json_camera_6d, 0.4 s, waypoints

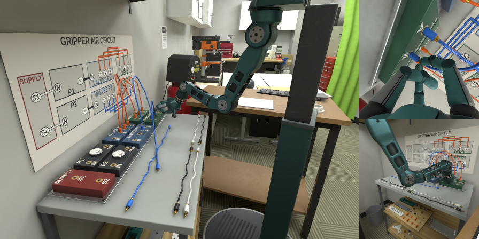R -145 -54 1293, -91 30 28, -38 -87 -31, 17, tips 0 29 106, 11 6 148, -8 5 148. Base. Camera 1350, 0 -93 -36
{"arm": {"position": [-0.145, -0.054, 1.293], "rotation": [-0.154, 0.386, -0.910, -0.380, -0.873, -0.306], "gripper": 0.017, "thumb": [0.000, 0.029, 0.106], "index": [0.011, 0.006, 0.148], "middle": [-0.008, 0.005, 0.148]}, "base": [0.000, 0.000, 0.000]}

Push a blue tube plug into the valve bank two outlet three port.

{"arm": {"position": [-0.144, -0.054, 1.293], "rotation": [-0.155, 0.385, -0.910, -0.381, -0.873, -0.304], "gripper": 0.029, "thumb": [0.000, 0.029, 0.105], "index": [0.017, 0.009, 0.152], "middle": [-0.016, 0.009, 0.152]}, "base": [0.000, 0.000, 0.000]}
